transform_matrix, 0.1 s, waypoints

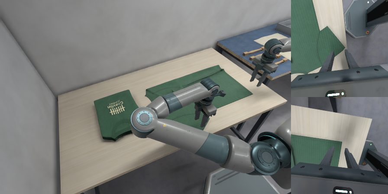R 495 -270 111, 0 0 -100, -100 0 0, 45. L 384 236 111, 0 0 -100, -100 0 0, 44. Base. Camera -35 659 897, 67 -20 -72, -37 -93 -9
right matrix: 0.003 -1.000 -0.004 0.495 -1.000 -0.003 0.001 -0.270 -0.001 0.004 -1.000 0.111; gripper: 0.045
left matrix: 0.004 -1.000 0.000 0.384 -1.000 -0.004 0.002 0.236 -0.002 0.000 -1.000 0.111; gripper: 0.044
base: 0.000 0.000 0.000

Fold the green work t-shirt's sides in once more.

right matrix: 0.003 -1.000 -0.004 0.498 -1.000 -0.003 0.001 -0.271 -0.001 0.004 -1.000 0.075; gripper: 0.044
left matrix: 0.003 -1.000 0.010 0.384 -1.000 -0.003 -0.002 0.239 0.002 -0.010 -1.000 0.075
base: 0.001 0.000 0.000
